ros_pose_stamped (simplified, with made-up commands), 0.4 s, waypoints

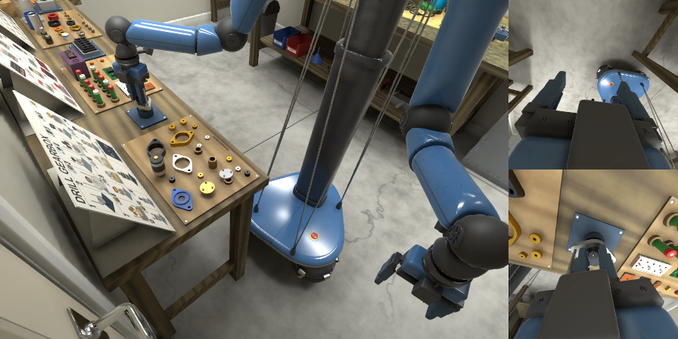R 398 -547 894, 0 0 -100, 33 -94 0, 22. L 477 403 924, 0 0 -100, 0 -100 0, 94. Base. Camera 832 242 1484, -56 -36 -75, -61 79 7
right_pose: {position: {x: 0.3975, y: -0.5466, z: 0.8936}, orientation: {x: -0.986, y: -0.168, z: 0.002, w: 0.000}}
right_gripper: {position: 0.0220}
left_pose: {position: {x: 0.4765, y: 0.4035, z: 0.9237}, orientation: {x: -1.000, y: 0.000, z: 0.000, w: 0.000}}
left_gripper: {position: 0.0940}
base: {forward: 0.0000, left: 0.0000, turn_left: 0.000}

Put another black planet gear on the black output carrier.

right_pose: {position: {x: 0.3999, y: -0.5408, z: 0.9600}, orientation: {x: -0.988, y: -0.155, z: 0.001, w: 0.000}}
left_pose: {position: {x: 0.4765, y: 0.4036, z: 0.9237}, orientation: {x: -1.000, y: 0.000, z: 0.000, w: 0.000}}
